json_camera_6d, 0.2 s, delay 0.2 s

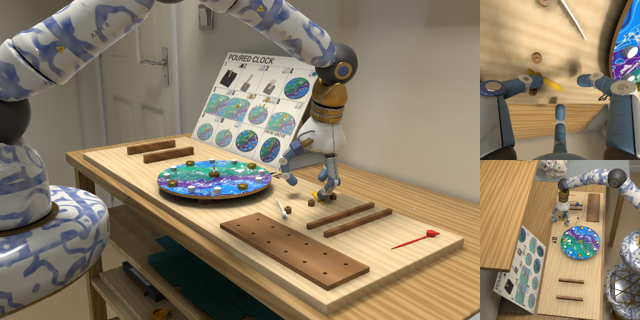R 146 50 959, -9 87 48, -35 -48 80, 59, tips 0 -37 139, 33 19 140, -32 19 139. Base. Camera 355, -1 -96 -28
{"arm": {"position": [0.146, 0.050, 0.959], "rotation": [-0.932, 0.095, -0.351, -0.351, -0.484, 0.802], "gripper": 0.059, "thumb": [0.000, -0.037, 0.139], "index": [0.033, 0.019, 0.140], "middle": [-0.032, 0.019, 0.139]}, "base": [0.000, 0.000, 0.000]}

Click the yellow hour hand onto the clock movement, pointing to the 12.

{"arm": {"position": [0.144, 0.050, 0.965], "rotation": [-0.932, 0.094, -0.350, -0.350, -0.485, 0.802], "gripper": 0.061, "thumb": [0.000, -0.039, 0.140], "index": [0.033, 0.019, 0.140], "middle": [-0.032, 0.019, 0.139]}, "base": [0.000, 0.000, 0.000]}
